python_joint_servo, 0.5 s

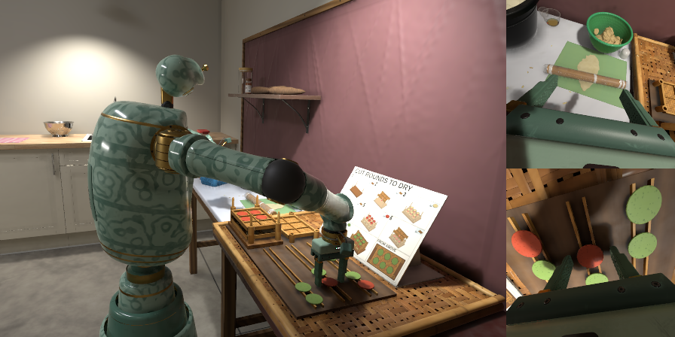R joints 94 61 -111 95 -116 77 103, 478 -375 58, -1 0 -100, -100 0 1, 66. L joints 39 98 -52 136 39 -50 -90, 461 403 203, 77 4 -64, 5 -100 -1, 110. Torso joints 289. Base. Camera -45 -1102 563, 35 91 -21, 93 -35 3
right.servo_j([1.644, 1.059, -1.940, 1.650, -2.033, 1.350, 1.805])
right.gripper.move(0.066)
left.servo_j([0.678, 1.706, -0.912, 2.366, 0.674, -0.879, -1.575])
left.gripper.move(0.110)
torso.move(0.289)
base.move(0.000, 0.000, 0.000)

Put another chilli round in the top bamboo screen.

right.servo_j([1.644, 1.060, -1.939, 1.651, -2.032, 1.351, 1.804])
right.gripper.move(0.041)
